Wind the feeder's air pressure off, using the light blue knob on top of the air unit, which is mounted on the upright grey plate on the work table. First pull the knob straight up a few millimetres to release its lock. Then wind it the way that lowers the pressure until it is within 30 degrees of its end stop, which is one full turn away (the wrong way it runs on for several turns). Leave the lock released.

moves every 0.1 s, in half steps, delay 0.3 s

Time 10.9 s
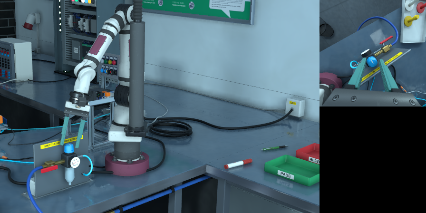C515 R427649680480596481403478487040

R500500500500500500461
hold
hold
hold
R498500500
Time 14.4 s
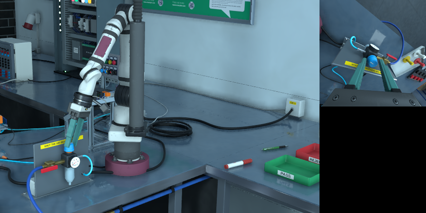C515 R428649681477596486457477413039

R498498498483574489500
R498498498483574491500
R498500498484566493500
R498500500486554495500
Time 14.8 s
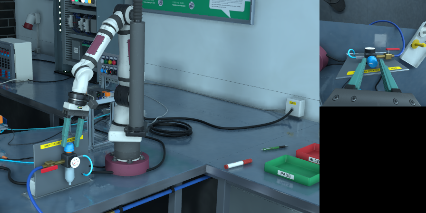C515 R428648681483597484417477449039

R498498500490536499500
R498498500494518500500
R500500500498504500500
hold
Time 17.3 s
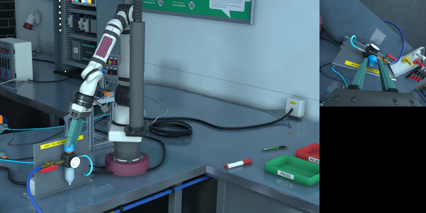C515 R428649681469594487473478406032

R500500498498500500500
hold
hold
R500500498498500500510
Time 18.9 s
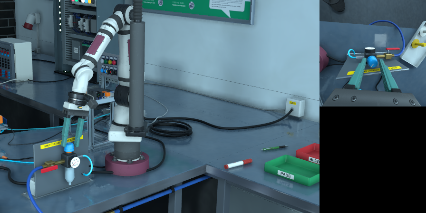C515 R428648681484597484415478452039

R500500500494522500500
hold
R500500500500500500500
hold
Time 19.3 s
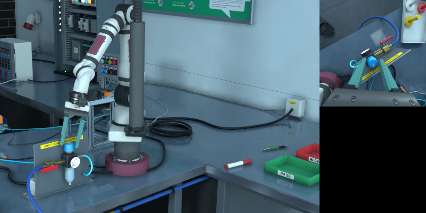C515 R427648681480596481403478488039

hold
R500500500500500500461
hold
hold
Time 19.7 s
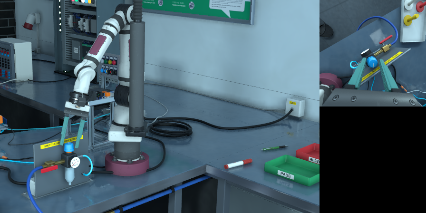C515 R427648680480596481403478489039

hold
R500500500504484502500
R502500500512458503500
R502500502518432507500
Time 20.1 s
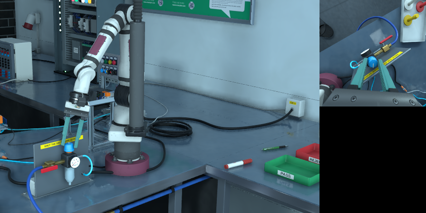C515 R428648680480596481403478489032

R502500502521416511500
R502500504521408517500
R502500504524408523500
R500500504522418529500
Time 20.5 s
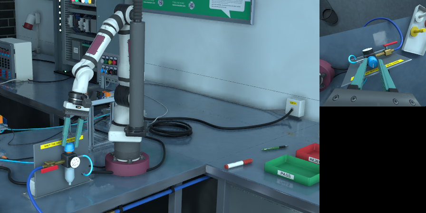C515 R428648681483597483414477454032

R500500504518432535500
R500500502512454527500
R500500500505478514500
hold
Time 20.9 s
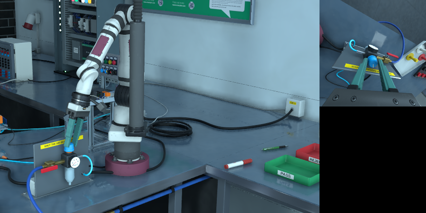C515 R428649681472595486467477408032

hold
hold
R500500500500500500510
R500500500500500500508
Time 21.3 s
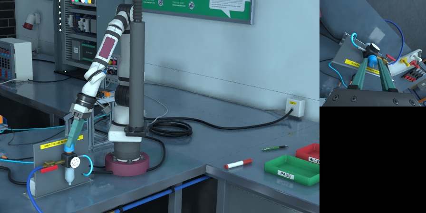C515 R428649681468594486477478405032

hold
hold
R500500500495514490500
R500500498490538475500
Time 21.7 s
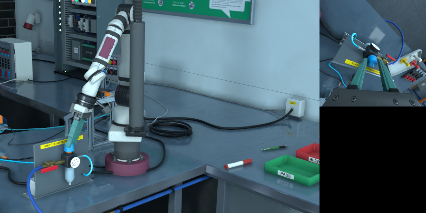C515 R428649681468594486478478405039

R500500498484562465500
R500498496478578467500
R498498496476588475500
R496498496479592483500
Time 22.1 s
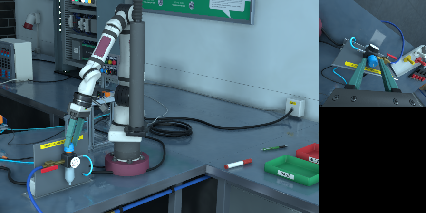C515 R428649681476596486459477412040

R496498498481584489500
R498500498484570493500
R498500500488546497500
R500500500494522500500
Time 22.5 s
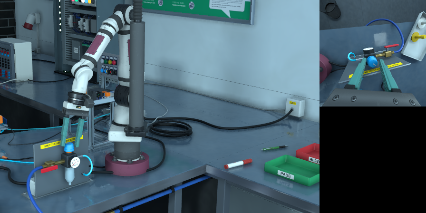C515 R428648681483597483412478458040

hold
hold
hold
R498500500500500500461
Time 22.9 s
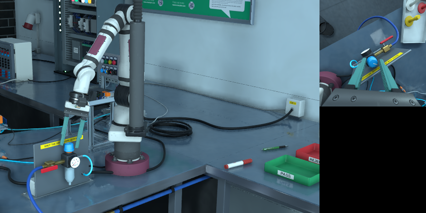C515 R428648680480596482404477486040

hold
R500500500
hold
hold
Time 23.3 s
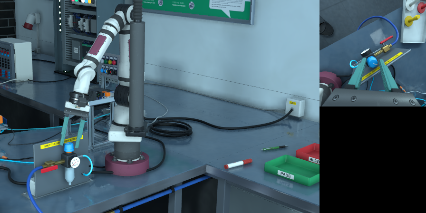C515 R427648680480596482404477486037

hold
R500498500504484502500
R502498500510458503500
R502498500516436507500
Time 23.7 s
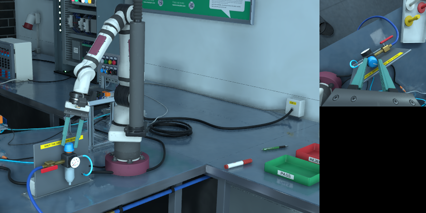C515 R428648681480596482404478486031

R502498502519420511500
R502500502519412515500
R502500502520412523500
R500500502520422529500
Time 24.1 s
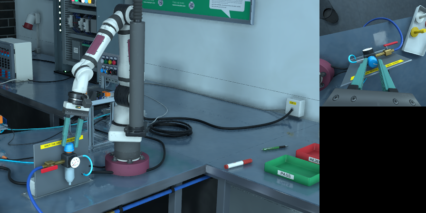C515 R428648681484597484414478454031

R500500502516434531500
R500500500510456525500
R500500500503480514500
hold
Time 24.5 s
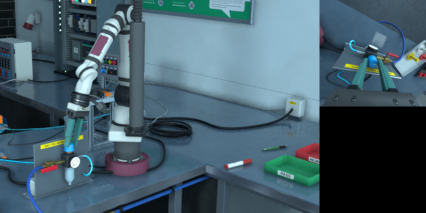C515 R428649681474596487464478409032

hold
R500500498498500500510
R500500498498500500508
R500500500
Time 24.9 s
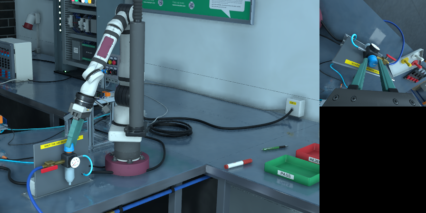C515 R428649681470594487474479406031

hold
R500500500498504498500
R500500500493524484500
R500500500488546473500
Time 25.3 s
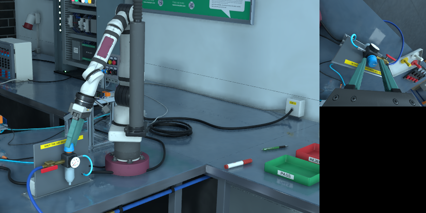C515 R428648681470594486474478406039

R498500496482566469500
R498498496480578475500
R498498498481582481500
R498498498481582487500
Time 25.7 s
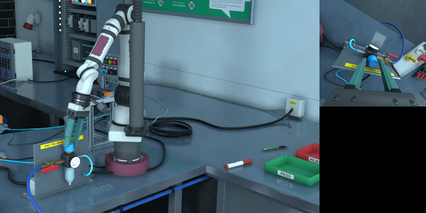C515 R428648681481597486445477420039

R498500498484570493500
R498500498486554495500
R498500500492530497500
hold
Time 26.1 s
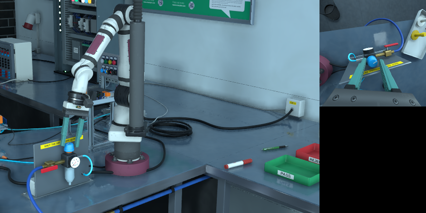C515 R428648681482597483409477465039

R500500500500502500500
hold
hold
R500500500500500500461
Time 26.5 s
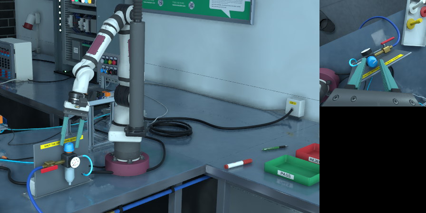C515 R427648681482597482405478479039

hold
hold
hold
hold
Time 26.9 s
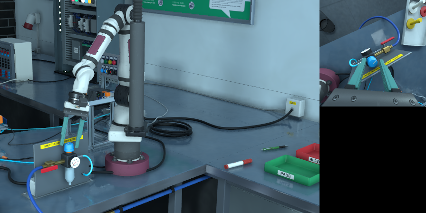C515 R427648681482597482405478479039

hold
R500498498502496502500
R500498500506476504500
R502498500510452505500
R502498500515434509500
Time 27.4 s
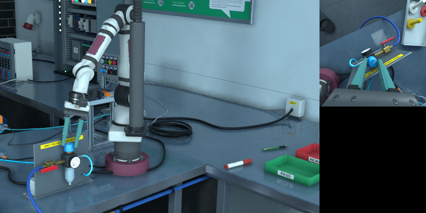C515 R428648681482597483405478479031

R502498500517424513500
R502500502517422517500
R502500502515424521500
R500500502514436525500
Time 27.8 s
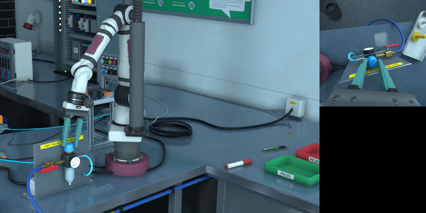C515 R428648681484598485419479445031

R500500500512450525500
R500500500505472516500
R500500498500488506500
hold
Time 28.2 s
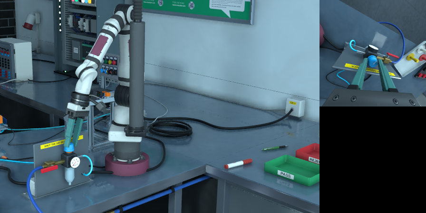C515 R428649681475596487463479410031

hold
R500500498498502500510
R500500498498502500508
hold
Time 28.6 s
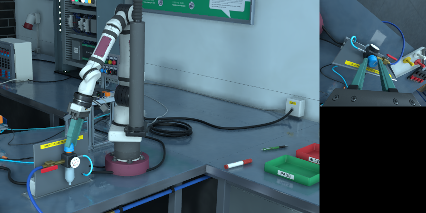C515 R428649681474596487468479408031

R500500500498500500500
R502496500
R508482499498500498500
R516464501496500498500
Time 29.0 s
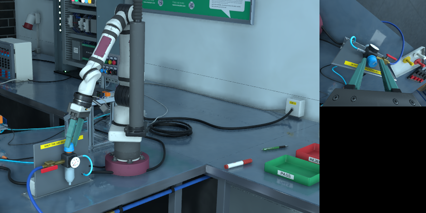C515 R428649681473595487468478408039

R524440500494498496500
R530422502494496494500
R532408506491496493500
R533402508491496491500
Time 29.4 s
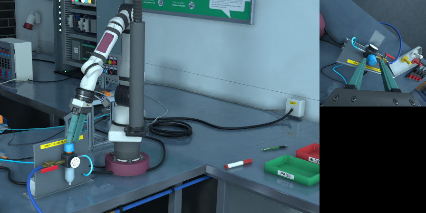C515 R431641681474595484468476408039

R527414508491496491500
R520434507493498492500
R512464505
R504488502500500498500
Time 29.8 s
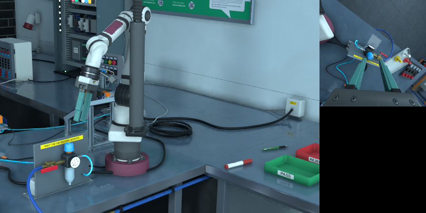C515 R437624683479595477469472409039

hold
R500500500
hold
hold
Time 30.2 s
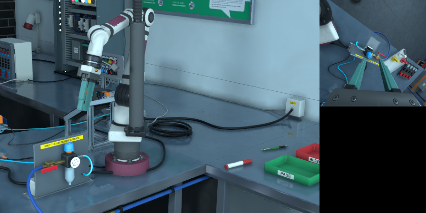C515 R439618684482595475469470410039

hold
hold
hold
hold
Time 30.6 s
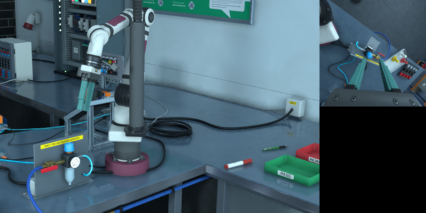C515 R439617684482595475469471410039

hold
hold
hold
hold
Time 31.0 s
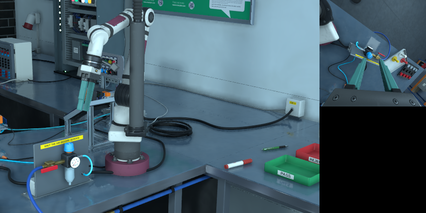C515 R439617684482595475469471410039

hold
hold
hold
hold
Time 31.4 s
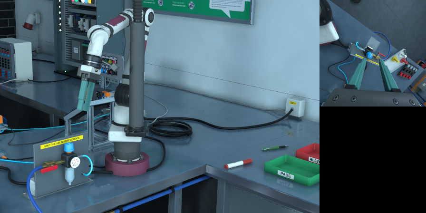C515 R439617684482595475469471410039

done
